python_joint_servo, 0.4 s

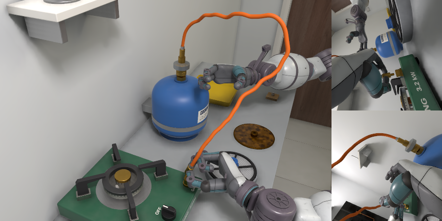R joints 56 13 -53 93 43 -7 87, 723 271 285, -4 99 14, 100 4 0, 65, tips 21 15 153, 30 101 154, 6 100 154. L joints 26 32 12 85 114 -47 -155, 768 477 117, 98 4 -17, -7 97 -21, 2, tips 24 -42 133, 27 -72 135, 8 -56 78. Torso joints 489. Base. Camera 641 1061 700, 26 -79 -55, -95 -31 1
right.servo_j([0.982, 0.223, -0.919, 1.619, 0.756, -0.126, 1.519])
right.gripper.move(0.065)
right.move_thumb(0.021, 0.015, 0.153)
right.move_index(0.030, 0.101, 0.154)
right.move_middle(0.006, 0.100, 0.154)
left.servo_j([0.448, 0.551, 0.216, 1.489, 1.982, -0.825, -2.712])
left.gripper.move(0.002)
left.move_thumb(0.024, -0.042, 0.133)
left.move_index(0.027, -0.072, 0.135)
left.move_middle(0.008, -0.056, 0.078)
torso.move(0.489)
base.move(0.000, 0.000, 0.000)

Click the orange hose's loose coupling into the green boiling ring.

left.servo_j([0.449, 0.536, 0.223, 1.471, 1.999, -0.829, -2.700])
left.gripper.move(0.000)
left.move_thumb(0.027, -0.063, 0.121)
left.move_index(0.031, -0.051, 0.122)
